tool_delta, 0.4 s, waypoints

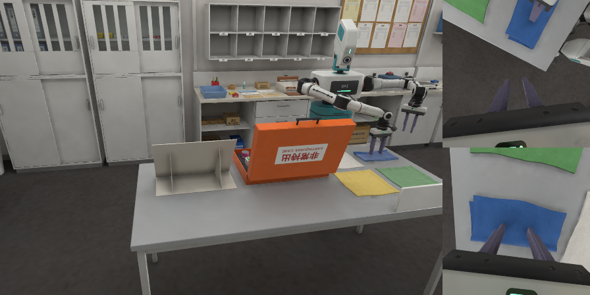R 1029 794 1733, 0 100 0, -98 0 -21, 60. L 1254 665 1816, 0 100 0, -73 0 68, 34. Base. Camera 823, 1 41 91, 100 -1 0

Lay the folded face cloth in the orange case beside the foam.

R500500509500500500500 L500500500500500500500 B500500500
